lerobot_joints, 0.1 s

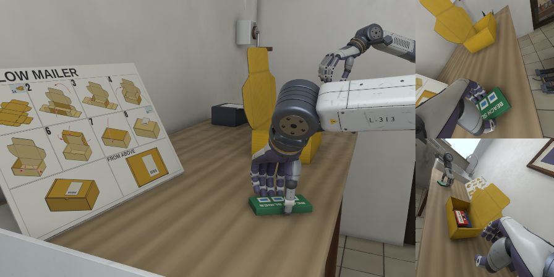R joints 54 69 -44 112 97 -52 -16, 536 -236 974, 20 24 -95, 61 73 31, 40, tips 15 19 124, 21 74 125, 4 74 125, -13 75 122, -28 77 109. L joints 57 67 -64 73 114 -64 -67, 554 432 796, 0 -1 -100, -50 87 0, 51, tips 16 -13 124, 21 -79 126, 4 -79 126, -13 -78 122, -27 -76 109. Torso joints 612. Base. Camera 415 1091 1079, 40 -89 -24, -91 -41 0
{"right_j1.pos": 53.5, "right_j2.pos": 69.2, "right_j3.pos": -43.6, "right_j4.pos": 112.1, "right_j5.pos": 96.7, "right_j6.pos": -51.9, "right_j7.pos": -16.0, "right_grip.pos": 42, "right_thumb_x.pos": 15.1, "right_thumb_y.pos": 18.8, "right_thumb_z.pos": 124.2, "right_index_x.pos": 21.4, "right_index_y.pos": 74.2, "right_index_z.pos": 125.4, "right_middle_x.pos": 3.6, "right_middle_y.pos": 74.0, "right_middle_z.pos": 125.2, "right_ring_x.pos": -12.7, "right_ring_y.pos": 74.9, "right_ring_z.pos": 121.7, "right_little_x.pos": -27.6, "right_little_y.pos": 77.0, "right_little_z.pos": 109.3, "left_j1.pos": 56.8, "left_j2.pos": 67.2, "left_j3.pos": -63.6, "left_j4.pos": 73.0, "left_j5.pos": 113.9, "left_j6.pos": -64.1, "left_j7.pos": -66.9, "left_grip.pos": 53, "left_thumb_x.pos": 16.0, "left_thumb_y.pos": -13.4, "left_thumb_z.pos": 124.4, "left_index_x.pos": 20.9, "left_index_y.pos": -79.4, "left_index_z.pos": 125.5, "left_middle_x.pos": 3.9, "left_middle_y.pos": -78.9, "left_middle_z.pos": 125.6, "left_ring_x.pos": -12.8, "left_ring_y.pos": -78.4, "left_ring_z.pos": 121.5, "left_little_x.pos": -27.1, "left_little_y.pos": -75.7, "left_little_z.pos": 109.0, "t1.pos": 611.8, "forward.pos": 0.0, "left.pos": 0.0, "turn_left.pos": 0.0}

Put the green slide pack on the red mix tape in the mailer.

{"right_j1.pos": 53.5, "right_j2.pos": 69.2, "right_j3.pos": -43.6, "right_j4.pos": 112.1, "right_j5.pos": 96.7, "right_j6.pos": -51.9, "right_j7.pos": -16.0, "right_grip.pos": 42, "right_thumb_x.pos": 15.2, "right_thumb_y.pos": 18.1, "right_thumb_z.pos": 124.4, "right_index_x.pos": 20.9, "right_index_y.pos": 73.9, "right_index_z.pos": 125.4, "right_middle_x.pos": 3.7, "right_middle_y.pos": 74.3, "right_middle_z.pos": 124.9, "right_ring_x.pos": -12.6, "right_ring_y.pos": 74.5, "right_ring_z.pos": 121.8, "right_little_x.pos": -28.1, "right_little_y.pos": 76.9, "right_little_z.pos": 109.4, "left_j1.pos": 56.8, "left_j2.pos": 67.2, "left_j3.pos": -63.6, "left_j4.pos": 73.0, "left_j5.pos": 113.9, "left_j6.pos": -64.1, "left_j7.pos": -66.9, "left_grip.pos": 38, "left_thumb_x.pos": 16.2, "left_thumb_y.pos": -34.3, "left_thumb_z.pos": 121.3, "left_index_x.pos": 20.8, "left_index_y.pos": -67.7, "left_index_z.pos": 124.3, "left_middle_x.pos": 4.6, "left_middle_y.pos": -71.1, "left_middle_z.pos": 124.0, "left_ring_x.pos": -12.6, "left_ring_y.pos": -76.1, "left_ring_z.pos": 121.8, "left_little_x.pos": -27.1, "left_little_y.pos": -75.1, "left_little_z.pos": 109.0, "t1.pos": 611.8, "forward.pos": -0.1, "left.pos": 0.0, "turn_left.pos": 0.0}
